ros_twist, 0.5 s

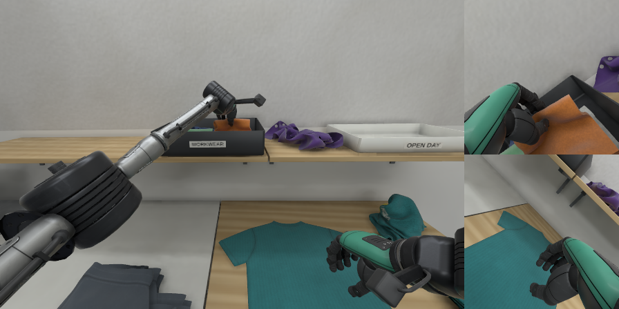R 447 -163 985, 15 6 -99, 92 36 16, 30, tips 15 24 125, 21 69 125, 4 69 126, -13 70 121, -28 72 109. L 823 110 1224, 59 5 -81, -80 -5 -59, 5, tips 15 -42 122, 22 -62 126, 4 -61 126, -13 -54 122, -28 -56 109. Base. Head 8 12. Camera 152 13 1337, 93 14 -33, 14 -99 -2

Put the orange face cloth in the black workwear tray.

right_twist: {linear: {x: 0.000, y: 0.000, z: 0.000}, angular: {x: 0.00, y: 0.00, z: 0.00}}
right_gripper: {position: 0.030}
right_thumb: {thumb_x: 0.000, thumb_y: 0.000, thumb_z: 0.000}
right_index: {index_x: 0.000, index_y: 0.000, index_z: 0.000}
right_middle: {middle_x: 0.000, middle_y: 0.000, middle_z: 0.000}
right_ring: {ring_x: 0.000, ring_y: 0.000, ring_z: 0.000}
right_little: {little_x: 0.000, little_y: 0.000, little_z: 0.000}
left_twist: {linear: {x: 0.011, y: -0.002, z: -0.027}, angular: {x: 0.01, y: -0.04, z: -0.02}}
left_gripper: {position: 0.000}
left_thumb: {thumb_x: 0.000, thumb_y: 0.000, thumb_z: 0.000}
left_index: {index_x: 0.000, index_y: 0.000, index_z: 0.000}
left_middle: {middle_x: 0.000, middle_y: 0.000, middle_z: 0.000}
left_ring: {ring_x: 0.000, ring_y: 0.000, ring_z: 0.000}
left_little: {little_x: 0.000, little_y: 0.000, little_z: 0.000}
cmd_vel: {linear: {x: 0.000, y: 0.000}, angular: {z: 0.000}}
head: {pan: 0.00, tilt: 0.00}
